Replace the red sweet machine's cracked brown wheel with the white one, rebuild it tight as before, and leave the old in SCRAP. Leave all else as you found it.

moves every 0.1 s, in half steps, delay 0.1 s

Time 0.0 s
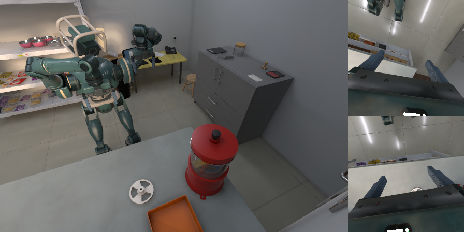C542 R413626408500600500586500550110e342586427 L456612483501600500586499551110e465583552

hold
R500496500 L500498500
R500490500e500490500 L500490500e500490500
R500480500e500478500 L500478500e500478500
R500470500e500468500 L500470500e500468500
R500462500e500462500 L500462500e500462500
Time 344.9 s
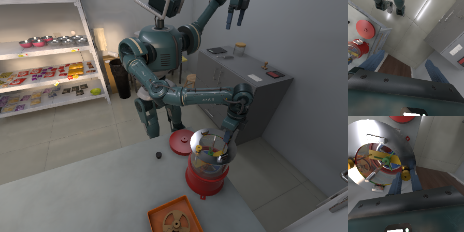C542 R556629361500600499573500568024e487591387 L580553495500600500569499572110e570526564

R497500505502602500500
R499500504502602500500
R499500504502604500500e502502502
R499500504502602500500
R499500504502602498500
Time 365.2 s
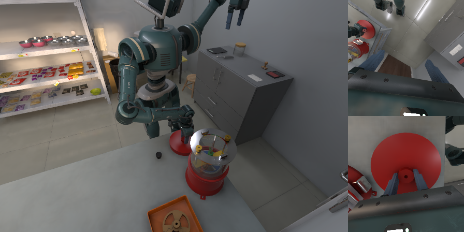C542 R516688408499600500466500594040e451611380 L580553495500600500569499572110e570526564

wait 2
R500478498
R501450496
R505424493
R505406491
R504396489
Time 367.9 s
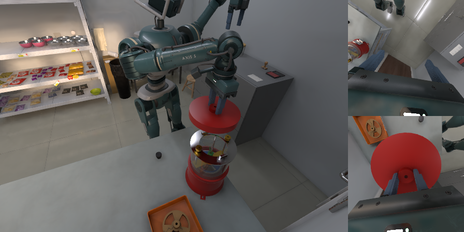C542 R537591361500600501466499594039e469558381 L580553495500600500569499572110e570526564

R512554474
R508576485
R503580491
R500570498e486530488
R498554500e489520492
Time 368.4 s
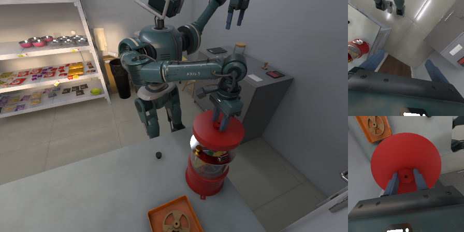C542 R540606354499600500466500594039e472566380 L580553495500600500569499572110e570526564

R500528502e493512497
R500508502e498502500
hold
hold
hold
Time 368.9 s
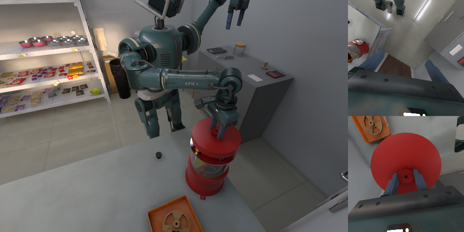C542 R540613354500600500466500594039e470568379 L580553495500600500569499572110e570526564

hold
R500502500
R500506500
R500508500
R500508498
R500508500
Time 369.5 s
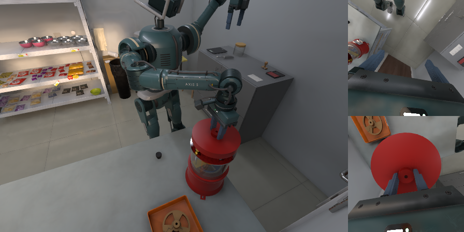C542 R540614354500600500466500594039e470569379 L580553495500600500569499572110e570526564

R500508500
R500508500500500498500
R498508502498500498500
R498510502
R500510502496500499500
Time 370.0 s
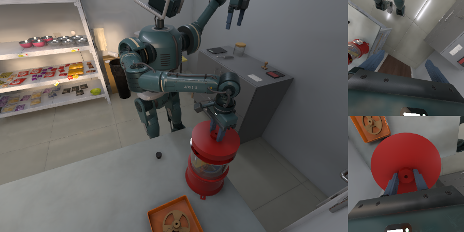C542 R540617354500600499466501594039e469570379 L580553495500600500569499572110e570526564

R500510502
R498508502496498499500
R498510502
R498510502
R498508502
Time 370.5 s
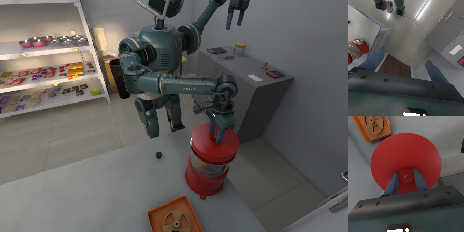C542 R540620354502600495465505594039e467571378 L580553495500600500569499572110e570526564

R498506502
R498506502504500501500
R500506500507500503500
R500506500507500503500
hold
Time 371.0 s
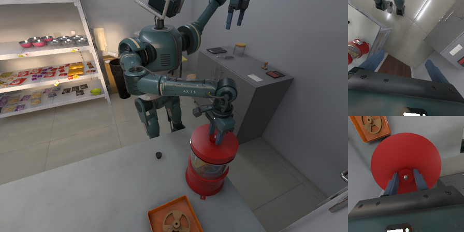C542 R540622354501600498465502594039e468573378 L580553495500600500569499572110e570526564

hold
R500500500500500500516
hold
hold
hold
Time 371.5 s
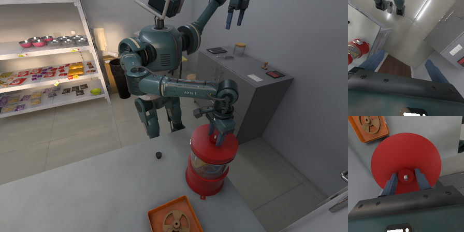C542 R540623354500600500465500594052e469573378 L580553495500600500569499572110e570526564

R500498498
R500478498
R500450500500500500497
R500426502
R498416502
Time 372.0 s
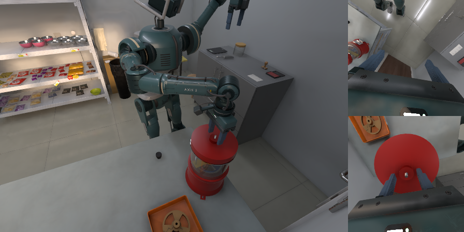C542 R540617354500600500465500594052e470571379 L580553495500600500569499572110e570526564

R493432505e499466506
R485458506500496500500e486476500
R462480516500488500500e454488489
R436494530500480500500
R419510537500476500500
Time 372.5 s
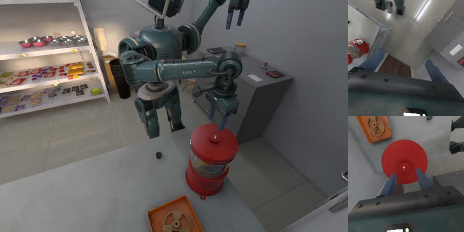C542 R536602356500600500461500592052e466564379 L580553495500600500569499572110e570526564

R413528540500472500500
R417546539500472502500
R423562538502472502500
R432574533502472500500e423528502
R438584530502470500500
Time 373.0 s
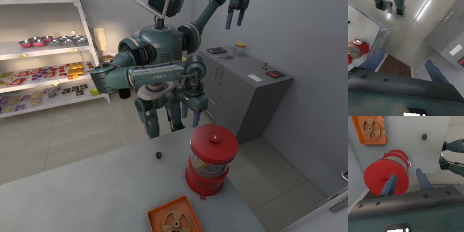C542 R513611367500600499439501579052e440570375 L580553495500600500569500572110e570526564

R447588526500470502500
R453594521500472502500
R455596521502472500500
R455594521502472500500
R455594521500472500500
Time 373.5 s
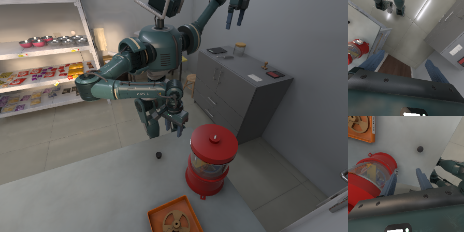C542 R499636373500600500420500560052e424579377 L580553495500600500569500572110e570526564

R457592521500474500500
R457592521500474500500
R457594521500472500500e473512510
R458594519500472500500
R464590518500472500500
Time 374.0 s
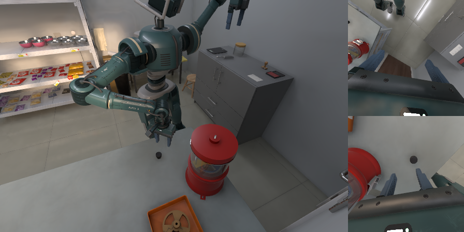C542 R486662379500600500407500536052e415586380 L580553495500600500569499572110e570526564

R472580512500478500500
R483560507500484500500
R493532505
R498512502
R500500500500500500500
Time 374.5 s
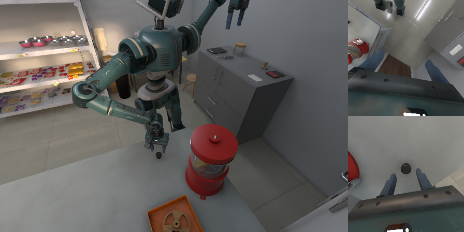C542 R480681382500600500402500519052e414590381 L580553495500600500569499572110e570526564

hold
R500500500
R500516500
R502532500
R502540500
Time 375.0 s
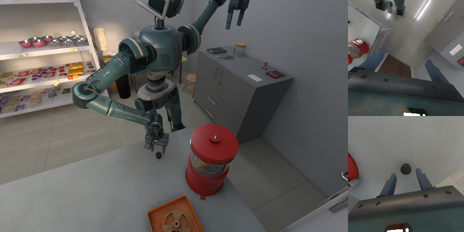C542 R480682382500600500402500519052e415591381 L580553495500600500569499572110e570526564

R500540500
R500532502
R498522500
R500512500
hold
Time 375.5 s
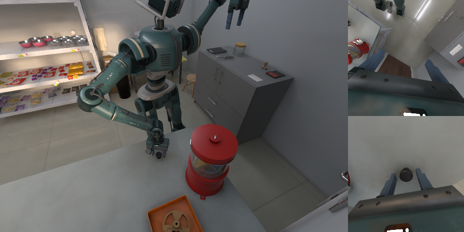C542 R480691382500600500402500519052e418594380 L580553495500600500569499572110e570526564

R500500500
R500500500498500500460
R500500500500500500460
R500500500500500500460
R500500498500500498460
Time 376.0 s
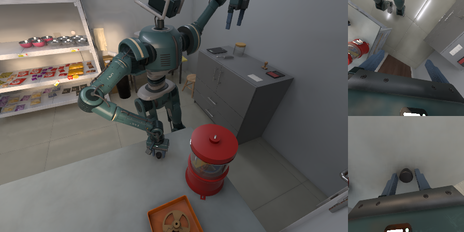C542 R480692383500600500402500519042e419595380 L580553495500600500569499572110e570526564

R500500500500500500467
hold
hold
hold
R506480497500496500500
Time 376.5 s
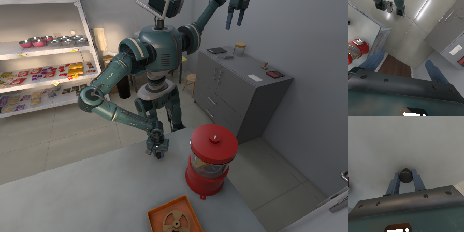C542 R480692382500600500402500519032e418595380 L580553495500600500569499572110e570526564

R513456494500492500500
R524434488500486500500
R534420485500482500500
R538410482500480500500
R540408482500478500500e513468492
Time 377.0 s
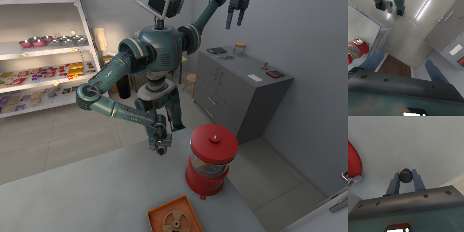C542 R485679380500600500400500509032e418591379 L580553495500600500569499572110e570526564

R542406481500478500500
R539408480500478500500
R540410482500478500500
R540408482500478500500
R540408482500478500500
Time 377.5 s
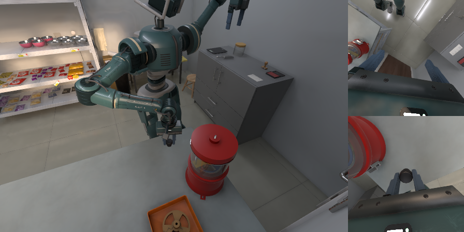C542 R496653375500600500401500488032e422583377 L580553495500600500569499572110e570526564

R540408482500480500500
R540408482500480500500e537466492
R539408480500478500500e542464494
R543408479498476500500e546464495
R547412479498476500500e558462497
